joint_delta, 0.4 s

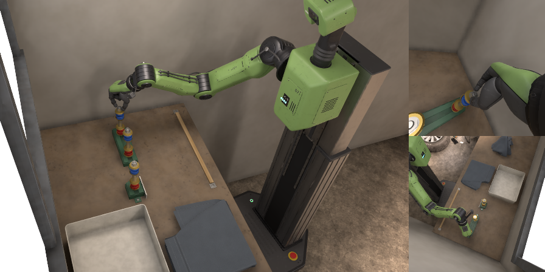R joints 29 32 94 -100 48, 558 -434 983, 1 -1 -100, 53 -85 1, 10, tips 16 29 124, 16 64 125, 7 45 70, -10 42 62. Torso joints 741. Base. Camera 972 683 2109, -41 -55 -73, -86 50 11

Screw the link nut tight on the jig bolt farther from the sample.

R499500500500500490t489509500i512491499m500500500r500500499 B500500500
